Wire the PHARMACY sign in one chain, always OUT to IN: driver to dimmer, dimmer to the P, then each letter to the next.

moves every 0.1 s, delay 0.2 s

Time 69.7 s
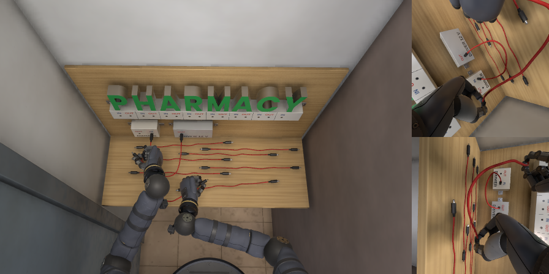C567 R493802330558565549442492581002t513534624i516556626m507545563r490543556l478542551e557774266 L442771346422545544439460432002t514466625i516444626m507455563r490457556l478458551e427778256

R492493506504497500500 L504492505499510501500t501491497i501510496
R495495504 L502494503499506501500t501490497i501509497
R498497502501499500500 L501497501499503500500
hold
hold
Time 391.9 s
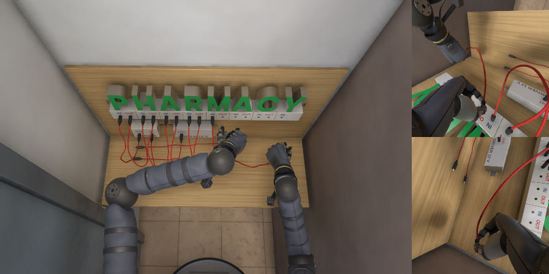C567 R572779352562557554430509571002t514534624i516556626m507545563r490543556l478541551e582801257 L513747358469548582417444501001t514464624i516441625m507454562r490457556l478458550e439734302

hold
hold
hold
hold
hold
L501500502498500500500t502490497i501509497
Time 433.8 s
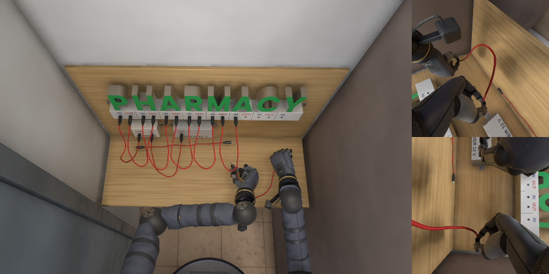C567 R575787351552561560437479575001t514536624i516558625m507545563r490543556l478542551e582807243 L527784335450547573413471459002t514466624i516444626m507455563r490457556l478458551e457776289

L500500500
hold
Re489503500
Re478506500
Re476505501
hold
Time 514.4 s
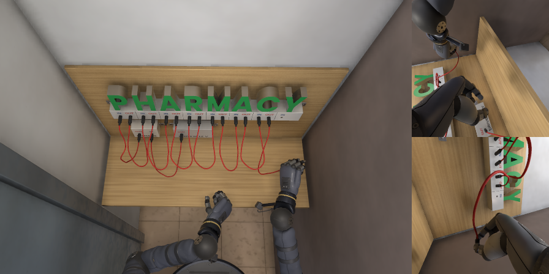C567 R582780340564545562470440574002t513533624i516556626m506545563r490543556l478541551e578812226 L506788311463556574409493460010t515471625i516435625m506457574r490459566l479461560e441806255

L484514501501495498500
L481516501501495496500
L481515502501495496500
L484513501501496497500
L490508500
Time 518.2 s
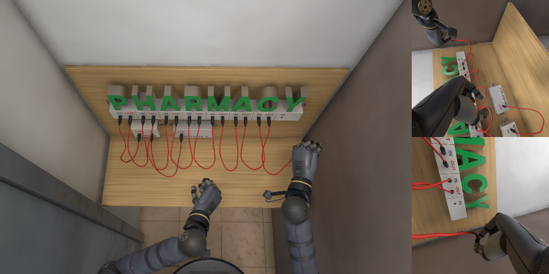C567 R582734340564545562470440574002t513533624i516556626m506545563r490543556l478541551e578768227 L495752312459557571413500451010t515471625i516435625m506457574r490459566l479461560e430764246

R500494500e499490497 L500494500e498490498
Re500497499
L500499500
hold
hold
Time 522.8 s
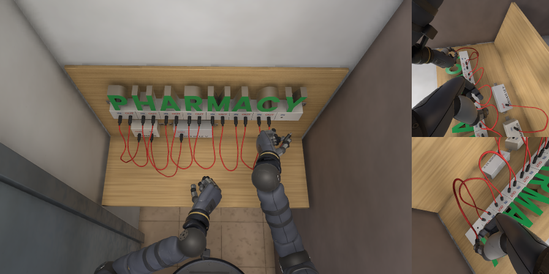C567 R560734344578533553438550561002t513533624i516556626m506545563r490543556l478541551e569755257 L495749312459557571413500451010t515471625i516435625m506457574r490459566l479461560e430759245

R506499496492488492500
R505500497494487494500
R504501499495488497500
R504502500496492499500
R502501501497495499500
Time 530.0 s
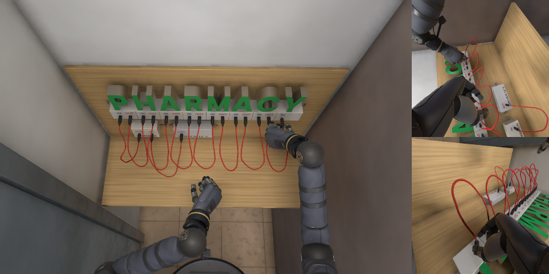C567 R563747361529550582413549500008t515530625i515564626m506543568r490541561l478539556e580751260 L495749312459557571413500451010t515471625i516435625m506457574r490459566l479461560e430759245

Rm500501504r500500502l500500503
R500500500t500506500i501494500m500500503r500500503
R501500501t500505500
R502500501t500505500i500494500
Rt500500499i500494500
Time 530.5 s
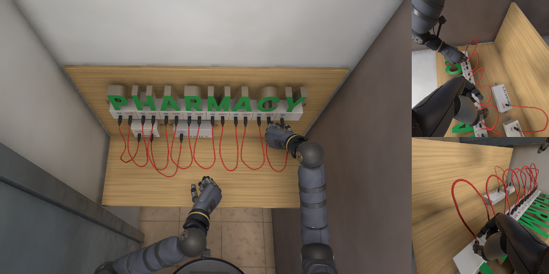C567 R563747361529550582413549500002t515534625i516559626m506544574r490540565l478539559e580751260 L495749312459557571413500451010t515471625i516435625m506457574r490459566l479461560e430759245

Rt500499500
Rt500505499i501495498m500500499l501500500
R500500501t500509498i501493497m500500497r500500498l501500498
R500499502r500500497
R500498503t500508498i501493498m500500497l500500497
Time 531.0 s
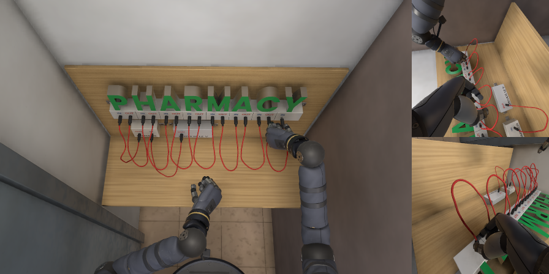C567 R563747361529550582413549500000t515536624i516555625m506544573r490540565l479539559e581751260 L495749312459557571413500451010t515471625i516435625m506457574r490459566l479461560e430759245

R499499505m500500497r500500497
R499499506m500500497r500501498l500501498
R500500507
R501500508
hold
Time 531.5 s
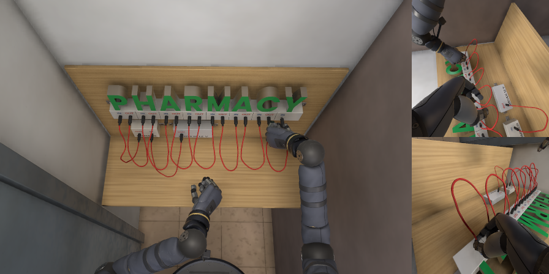C567 R563747361529551581413549500000t516537625i516554625m506544569r490541561l478540555e580751261 L495748312459557572413500451010t515471625i516435625m506457574r490459566l479461560e430759245

hold
R501501507
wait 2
R500501508
R500502509
R500502511
R500501511501500499500t497509497
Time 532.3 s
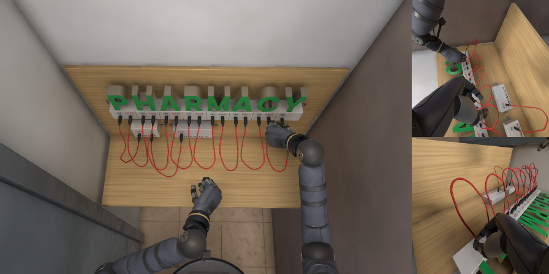C567 R563747362529551581413549500000t517536625i516554625m506544568r490541561l479540555e580750262 L495748312459557572413500451010t515471625i516435625m506457574r490459566l479461560e430759245

R501501512t498509497
R501501512501500500500
hold
hold
hold
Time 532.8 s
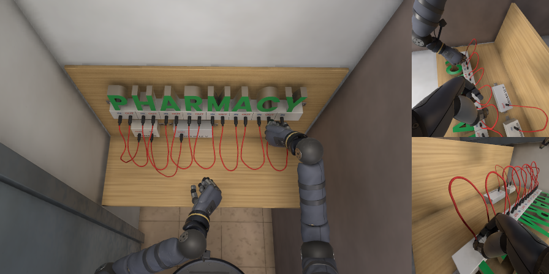C567 R562747363529550581413550500000t517537624i516554626m506544568r490541561l479540555e580750262 L495748312459557572413500451010t515471625i516435625m506457574r490459566l479461560e430759245

R501501505
R500501502
R500501500t499508498
R499500499r500500499
R499500499
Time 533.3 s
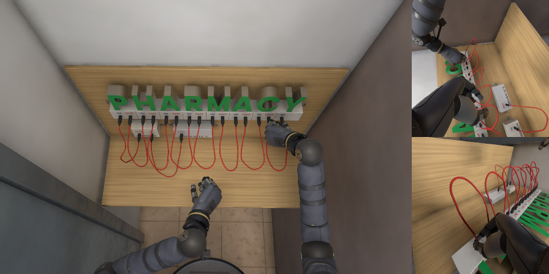C567 R562747362529550582413550500000t516537624i516554626m506544568r490541561l479540555e580750262 L495749312459557571413500451010t515471625i516435625m506457574r490459566l479461560e430759245

hold
Rm500500499l500500499
Rt500506498i501495498m500500498r500501499
Rt500504499i500496499m500500499
Rt500502500i500499500r499500500
Rt500499500i500501500m500500501r500499501l500500501
Rt500498500i500502500
Rt500497500i500504500m500500501
Rt500496500i499505500
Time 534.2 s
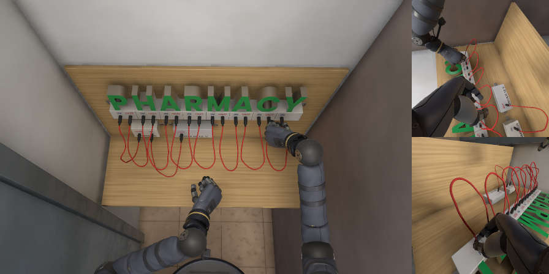C567 R562746362529550582413550500000t516535625i516555626m506544568r490541561l478540555e580751261 L495749312459557571413500451010t515471625i516435625m506457574r490459566l479461560e430759245

Rt500488500i499512500m500500502r500500502l500500502
R500499500t500491500i499511500m500499503
Rm500500505
Rm500499503r500500502l500500502
Rt499500500i499502500m500500502r500500502
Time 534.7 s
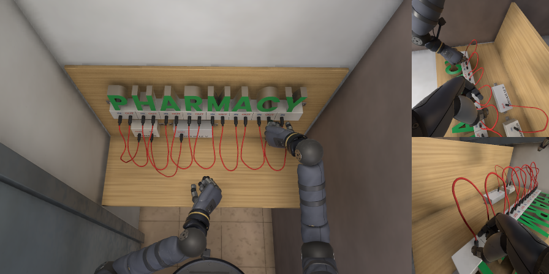C567 R562746362529550582413550500015t516525625i515567626m507543571r490541563l478540557e580750261 L495749312459557571413500451010t515471625i516435625m506457574r490459566l479461560e430759245

Rm500500502r500500502l501500501
Rr500500502
Rt500500499i500501499l501499501
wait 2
R498498499i500502500
R495493494i500502501e495501500
R492488487
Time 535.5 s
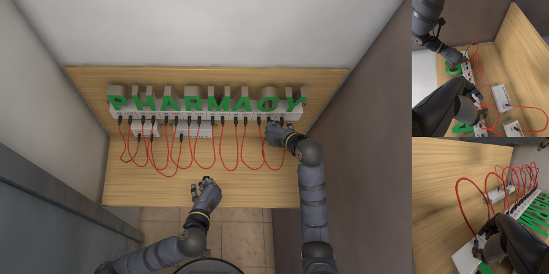C567 R562746362529550582413550500016t515525624i515568625m507543575r490541566l479539559e580750261 L495749312459557571413500451010t515471625i516435625m506457574r490459566l479461560e430759245

R492487473500502500500
R492489461500505499500
R489495461501510498500i500499500
R486502468501515497500e496510483
R484507476501518497500e494508488
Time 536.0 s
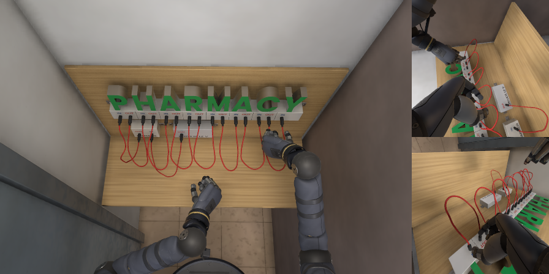C567 R558741347536549580414551507017t515525624i515570626m507543575r490541566l479539559e579755255 L495749312459557571413500451010t515471625i516435625m506457574r490459566l479461560e430759245

R486508480501518497500e494506491
R488508481502518499500e496504493
R492507481502518501500e499502494
R497507482503518503500e500502493
R500507482503517505500e497504490
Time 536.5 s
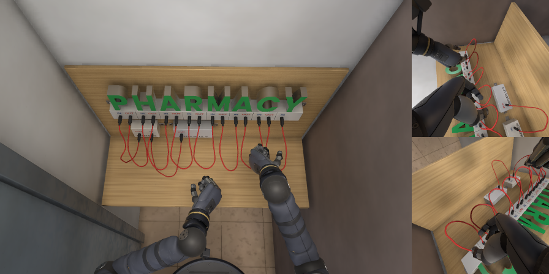C567 R552745335561545565423553536016t515525624i515569626m507543574r490541566l479539559e577758250 L495749313459557571413500451010t515471625i516435625m506457574r490459566l479461560e430759245

R500507482504517506500e498505489
R500507482504516507500e502504489
R502506481505515507500e500505485
R503506480506515507500e495507480
R502505479507515508500e493508478
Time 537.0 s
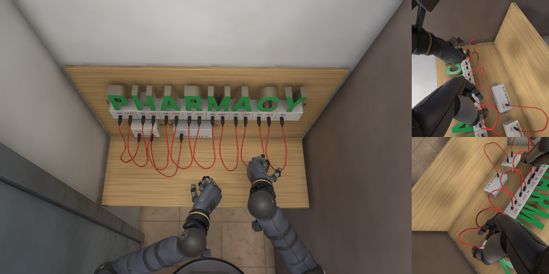C567 R553749324573549547433540562016t515525624i515569626m507543574r490541566l479539559e577760243 L495749313459557571413500451010t515471625i516435625m506457574r490459566l479461560e430759245

R501505480507514508500e499505481
R501505482507513508500e506502485
R502505484506512507500e505502485
R502504487505509505500
R501502490504506503500
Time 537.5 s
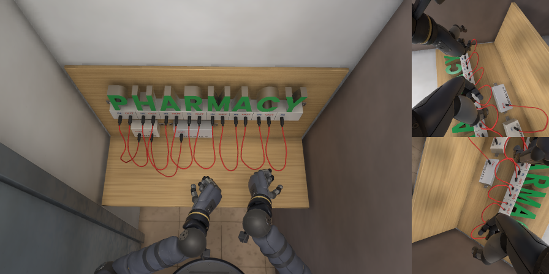C567 R554752313576555534447522582016t515525624i515569626m507543574r490541566l479539559e577762233 L495749312459557571413500451010t515471625i516435625m506457574r490459566l479461560e430759245

R500500494502503502500
R500500498
hold
hold
hold
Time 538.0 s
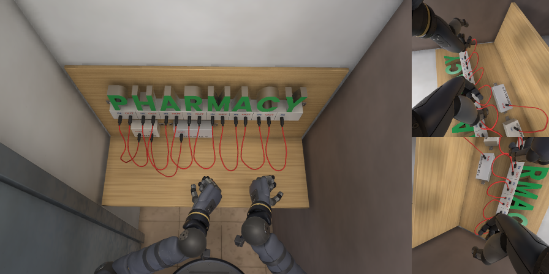C567 R554752311576557532451517585016t515525624i515569626m507543575r490541566l479539559e576763230 L495749312459557571413500451010t515471625i516435625m506457574r490459566l479461560e430759245

hold
hold
hold
hold
hold
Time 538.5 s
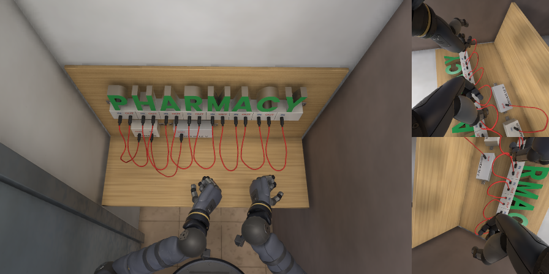C567 R554752311576557532451517585016t515525624i515569626m507543574r490541566l479539559e576763230 L495749312459557571413500451010t515471625i516435625m506457574r490459566l479461560e430759245

hold
hold
hold
hold
hold
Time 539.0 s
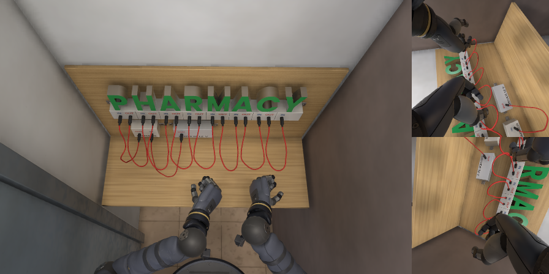C567 R554752311576557532451517585016t515525624i515569626m507543575r490541566l479539559e576763230 L495749312459557571413500451010t515471625i516435625m506457574r490459566l479461560e430759245

done
